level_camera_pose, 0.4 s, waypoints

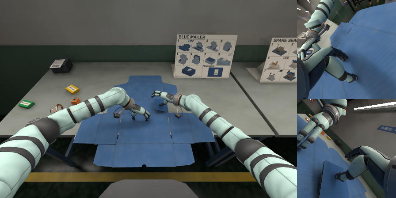R 50 540 472, -52 79 33, -67 -62 41, 56, tips 13 6 104, 18 74 105, 3 74 105. L -46 580 368, 0 100 0, -100 0 2, 56, tips 12 -5 104, 18 -74 105, 4 -74 105. Base. Head 0 45. Camera 1444, 0 75 67, 100 0 0
R512635368448579533433438541056t500500500i500500500m500500500 L489645342500600500400500502056t500500500i500500500m500500500 B500500500 E500500

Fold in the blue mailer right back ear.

R512637368448579533433438541056t500499500 L488648342499600500400499502059t502501500i500499500m500498502
